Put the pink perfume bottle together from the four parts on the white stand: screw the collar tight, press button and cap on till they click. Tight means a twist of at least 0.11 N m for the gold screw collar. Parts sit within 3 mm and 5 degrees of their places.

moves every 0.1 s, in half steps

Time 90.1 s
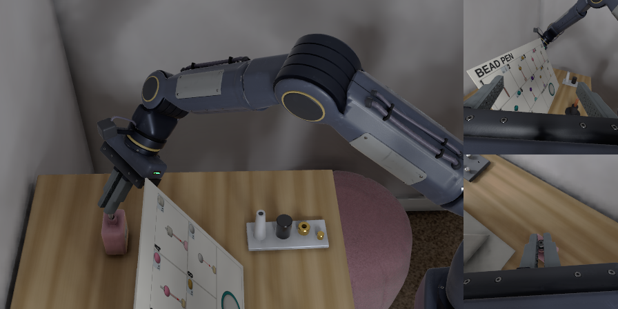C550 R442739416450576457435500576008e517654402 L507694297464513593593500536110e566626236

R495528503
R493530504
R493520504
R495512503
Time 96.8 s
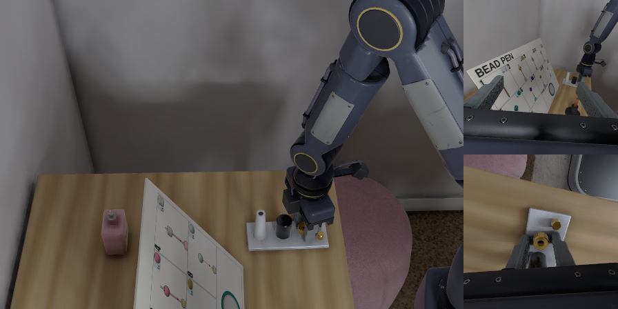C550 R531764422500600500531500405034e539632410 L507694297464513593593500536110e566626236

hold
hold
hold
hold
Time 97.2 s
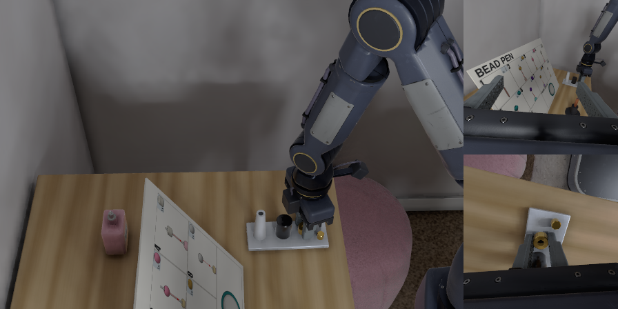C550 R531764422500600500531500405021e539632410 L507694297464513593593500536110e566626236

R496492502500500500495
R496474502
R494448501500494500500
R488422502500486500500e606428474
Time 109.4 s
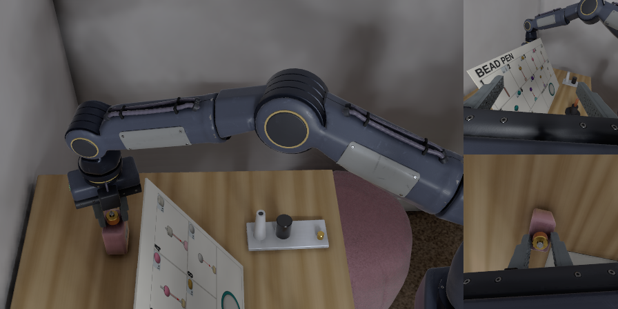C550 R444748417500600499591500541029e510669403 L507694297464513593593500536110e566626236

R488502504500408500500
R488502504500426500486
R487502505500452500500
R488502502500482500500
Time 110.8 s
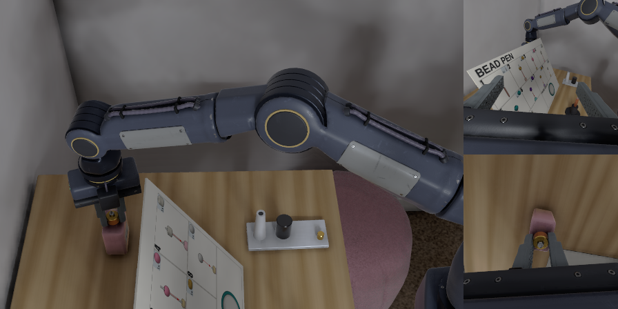C550 R444748417499600499598501519021e510668402 L507694297464513593593500536110e566626236

R488508504499606498500
R488506504499608498500e521434489
R490506503499610498500e522432486
R490506503500608500500
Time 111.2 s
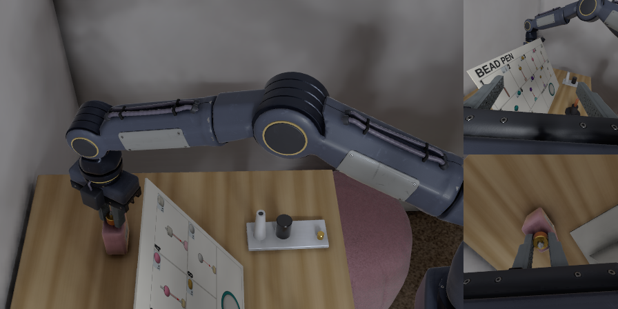C550 R444748417499600499582501442021e509667399 L507694297464513593593500536110e565625236

R490506503499596498500
R490506503499576498500
R490506503499546498500
hold
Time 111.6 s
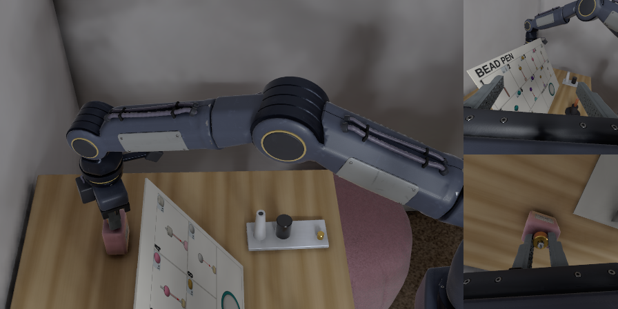C550 R444748417498600500538500407021e509667396 L507694297464513593593500536110e565626236

hold
R488502504500500500500
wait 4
R488502504500500500514
R488502504500500500508
hold
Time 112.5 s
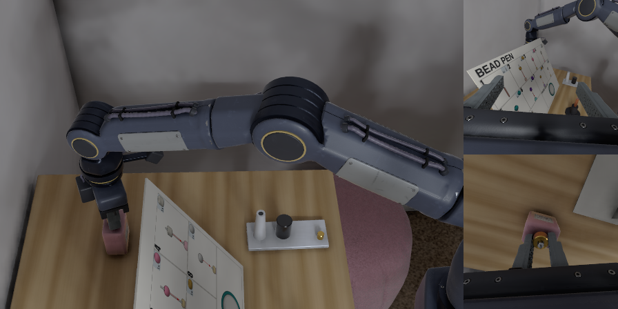C550 R444748417498600500536500407021e509667396 L507694297464513593593500536110e566625236

hold
hold
hold
R488502504500488500500
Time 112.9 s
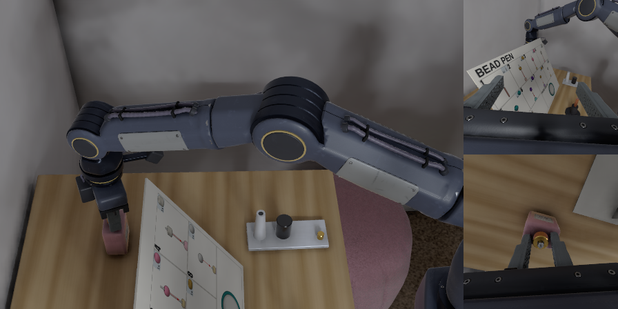C550 R444748417498600499537500407029e509667396 L507694297464513593593500536110e566625236

R490504503499462498500
R490504503501434497500
R488504504502410499500
R488502504500396500500
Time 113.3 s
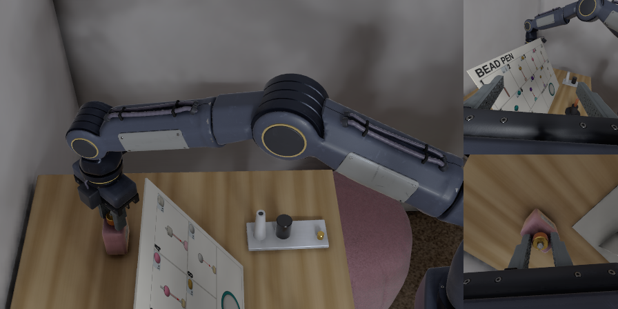C550 R444748417499600499574500432029e509667398 L507694297464513593593500536110e565625236

R488502504500392500500
R488502504500392500500
R488502502500392500500
R488502504500392500500
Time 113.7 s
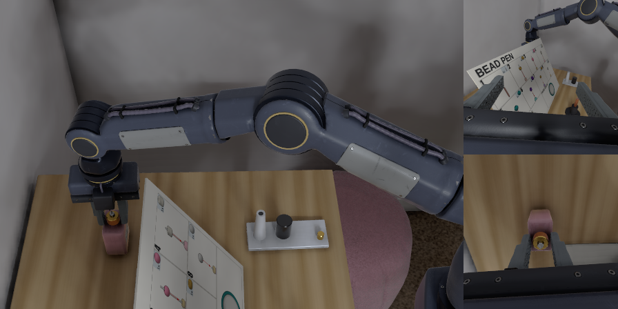C550 R444748417500600499598500518029e510668402 L507694297464513593593500536110e565625236

R488502504502390499500
R488502502501404502500
R488502504500420500500
R488502506500448500486
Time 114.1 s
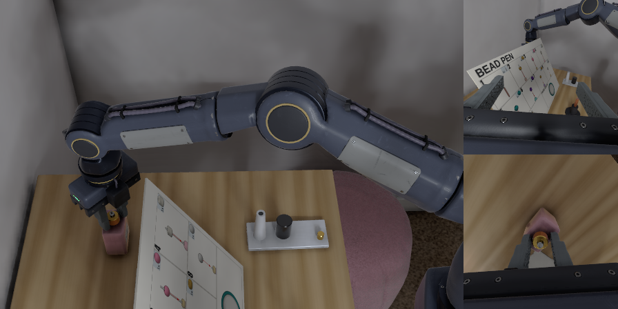C550 R444748417501600500567500574029e511669404 L507694297464513593593500536110e565625236

R486502503500476500500
R488502502
hold
hold
hold
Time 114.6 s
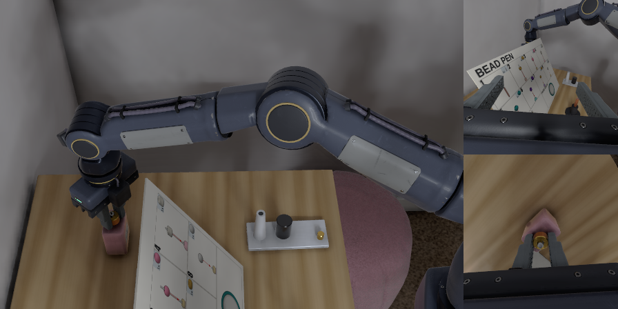C550 R444748417500600500562500578021e511669405 L507694297464513593593500536110e565625236

R488504504500512500493
R488504504500538500504
R488506504500566500500
R488508504499590498500
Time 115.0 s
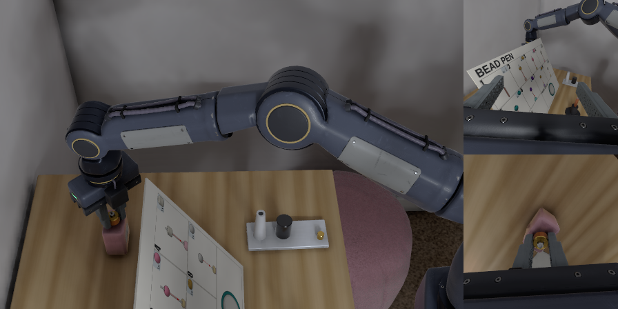C550 R444748417500600499576500564021e511669404 L507694297464513593593500536110e565625236

R488510504499602498500
R488508504500606500500
R488508504500608500500
R488508504499610498500e523434488
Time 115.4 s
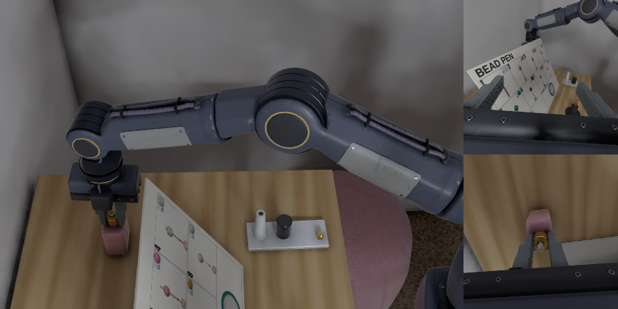C550 R444748417499600499599501484021e510668402 L507694297464513593593500536110e565626236

R488506504499610498500
R488506504499610498500
R488506504500600500500
R491506505500580500500
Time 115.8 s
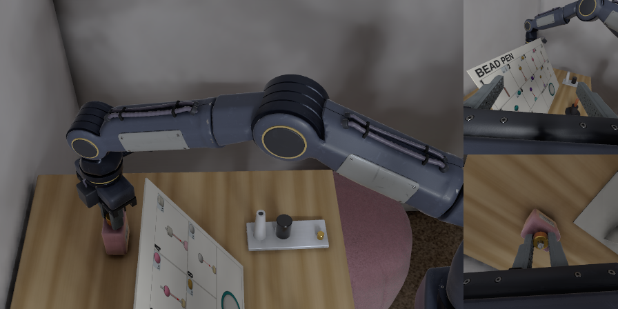C550 R444748417498600500558501418021e509667397 L507694297464513593593500536110e565626236

R491506505499552498500
R490506503499524498500
hold
hold
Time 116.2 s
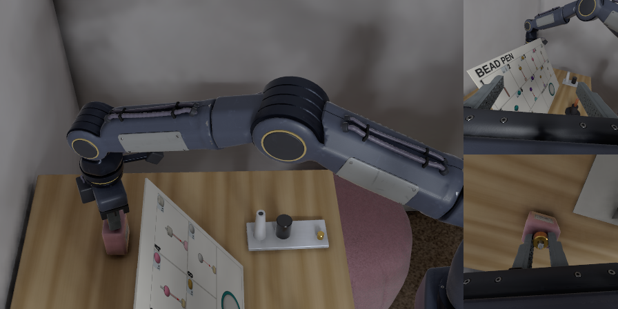C550 R444748417498600500536500407021e509667396 L507694297464513593593500536110e565626236

R488506504499500498515
R488506504500500500508
hold
hold
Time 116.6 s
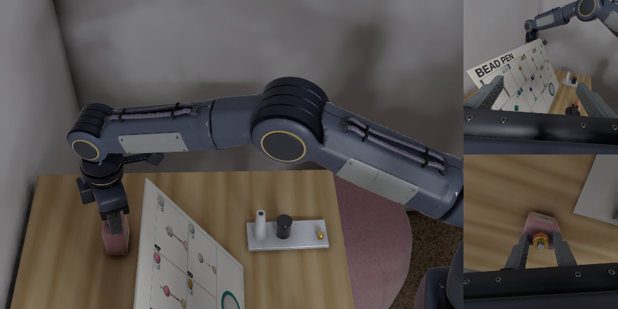C550 R444749417498600500536500407035e509667396 L507694297464513593593500536110e565626236

hold
hold
R488502504499496498500
R488500504499474498500
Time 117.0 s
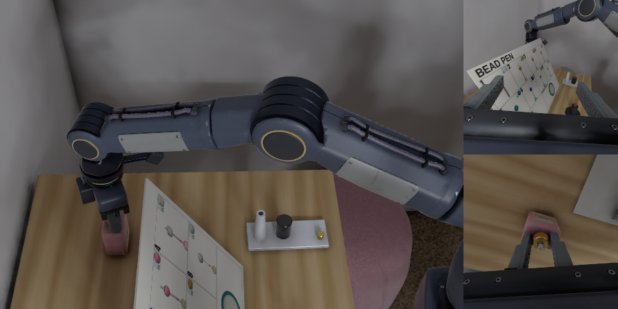C550 R444749417498600499537500407029e509667397 L507694297464513593593500536110e566625236

R491502505502448499500
R490502503502422499500
R488502502500404500500
R488502504500394500500
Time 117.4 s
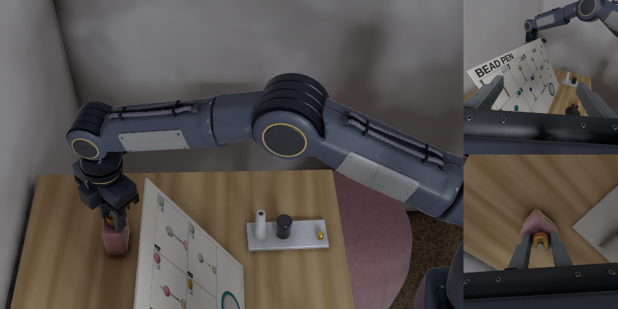C550 R444749417499600499580500440029e509667399 L507694297464513593593500536110e566625236

R488502504500390500500
R488502502500392500500
R488502504502394499500
R488502504502394499500
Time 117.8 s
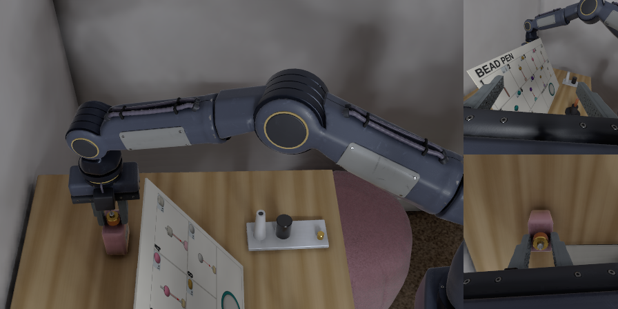C550 R444748417500600499598500518029e510669403 L507694297464513593593500536110e566626236

R488502502500396500500
R488502504500410500500
R488502506500432500486
R487502505500464500500
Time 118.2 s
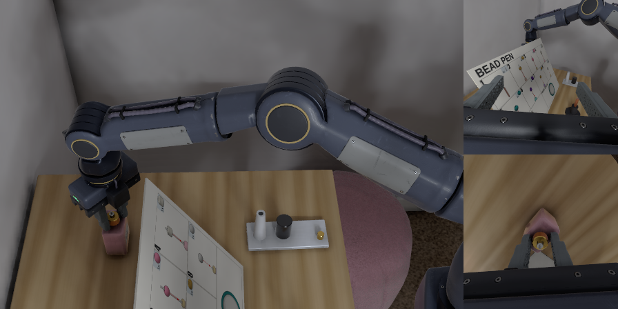C550 R445748417501600500570500571029e511669405 L507694297464513593593500536110e566625236

R488502502500488500500
hold
hold
hold
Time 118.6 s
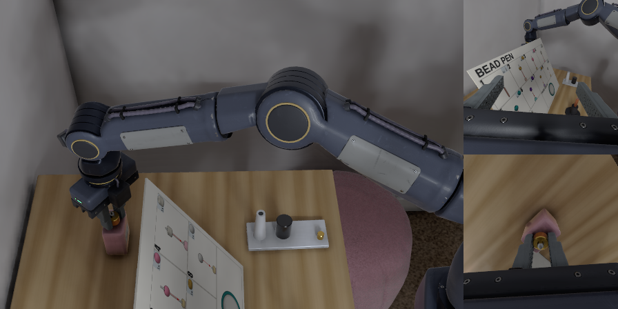C550 R444748417501600500562500578021e511669405 L507694297464513593593500536110e566626236

R488502504500504500493
R488502504500524500504
R488504504500552500500
R488506504500578500500
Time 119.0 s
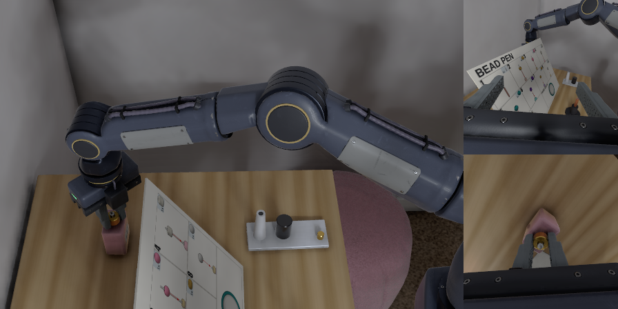C550 R444748417500600500581500559021e511669404 L507694297464513593593500536110e566625236

R488508504499596498500
R488508504499608498500
R488508504500608500500e523432493
R488506504500606500500e522432491
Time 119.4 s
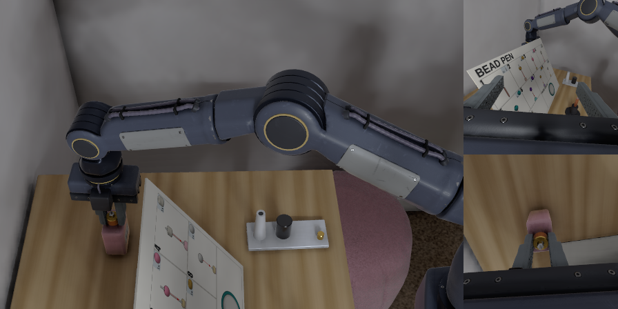C550 R444748417499600499599501483021e510668401 L507694297464513593593500536110e565626236

R488506504499608498500e523434493
R488506504499608498500e522434491
R490504503500604500500
R490504503500588500500
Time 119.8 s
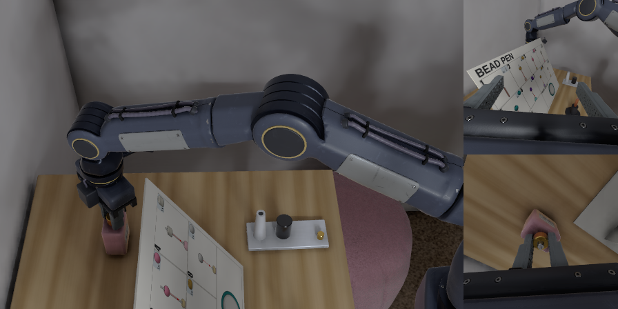C550 R444748417498600499558500418021e509667398 L507694297464513593593500536110e565625236

R488504504499566498500
R488504504499538498500
R488504504500512500500
hold
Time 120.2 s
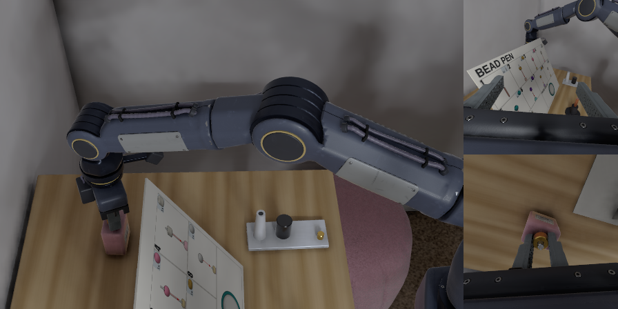C550 R444749417498600500536500407021e509667396 L507694297464513593593500536110e565625236

hold
R488504504500500500514
R488504504500500500508
hold
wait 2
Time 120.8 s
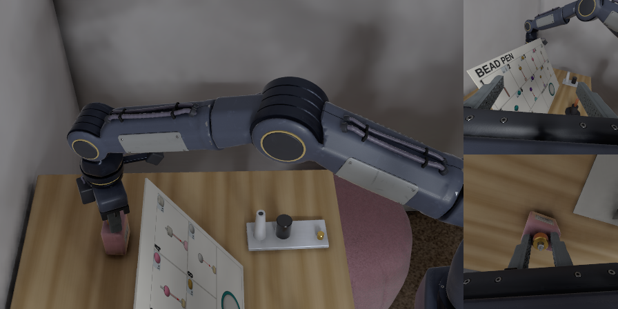C550 R444749417498600499536500407029e509667396 L507694297464513593593500536110e565625236

R488502504
R488502504500488500500
R488502504500462500500
R488500504502434499500
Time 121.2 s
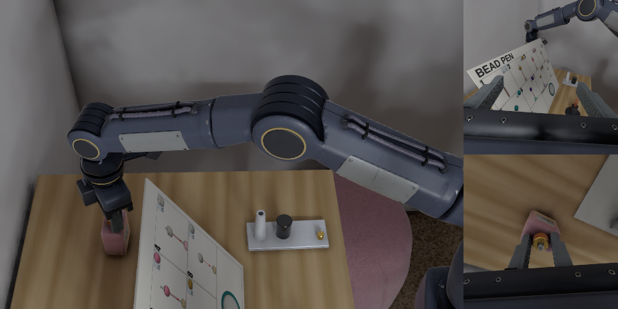C550 R444749417498600499554500416029e509667397 L507694297464513593593500536110e565625236

R488500504502410499500
R488502504500398500500
R490502503500394500500
R490502503502394499500
